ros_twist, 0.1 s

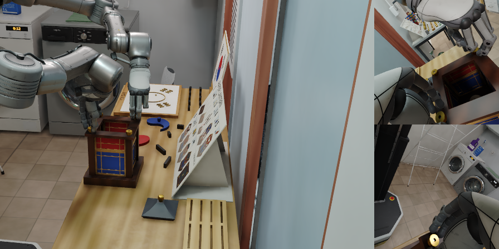R 460 -48 199, 2 0 -100, -61 79 -2, 24, tips 15 31 134, 25 71 135, 7 71 135, -11 43 71. L 577 76 202, -1 2 -100, -23 97 2, 23, tips 15 -31 134, 26 -70 135, 7 -71 135, -11 -45 67. Base. Camera 849 -1396 842, -6 91 -41, 100 9 4

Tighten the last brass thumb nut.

right_twist: {linear: {x: -0.007, y: 0.003, z: -0.002}, angular: {x: -0.04, y: -0.01, z: 1.91}}
right_gripper: {position: 0.024}
right_thumb: {thumb_x: 0.000, thumb_y: 0.000, thumb_z: 0.000}
right_index: {index_x: 0.000, index_y: 0.000, index_z: 0.000}
right_middle: {middle_x: 0.000, middle_y: 0.000, middle_z: 0.000}
right_ring: {ring_x: 0.000, ring_y: 0.000, ring_z: 0.000}
left_twist: {linear: {x: -0.007, y: 0.004, z: -0.004}, angular: {x: 0.04, y: -0.04, z: 2.06}}
left_gripper: {position: 0.023}
left_thumb: {thumb_x: 0.000, thumb_y: 0.000, thumb_z: 0.000}
left_index: {index_x: 0.000, index_y: 0.000, index_z: 0.000}
left_middle: {middle_x: 0.000, middle_y: 0.000, middle_z: 0.000}
left_ring: {ring_x: 0.000, ring_y: 0.013, ring_z: 0.016}
cmd_vel: {linear: {x: 0.000, y: 0.000}, angular: {z: 0.00}}
